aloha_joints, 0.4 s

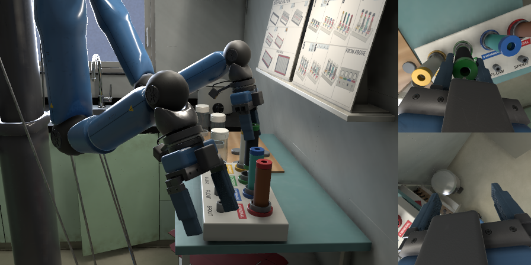R joints 42 -5 127 -1 -93 1, 376 -485 178, 34 -32 -88, -68 -73 0, 94. L joints -32 24 96 0 -105 0, 531 -69 197, 22 -14 -97, -54 -84 0, 39. Torso joints 800. Base. Camera 310 -1028 486, 7 96 -28, 100 -7 2
[-0.563, 0.419, 1.668, 0.001, -1.826, -0.009, 0.42, 0.734, -0.086, 2.208, -0.009, -1.632, 0.010, 1.00, 0.800, 0.000, 0.000, 0.000]

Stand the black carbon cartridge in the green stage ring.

[-0.562, 0.406, 1.654, 0.002, -1.798, -0.009, 0.29, 0.734, -0.086, 2.209, -0.009, -1.632, 0.010, 1.00, 0.800, 0.000, 0.000, 0.000]
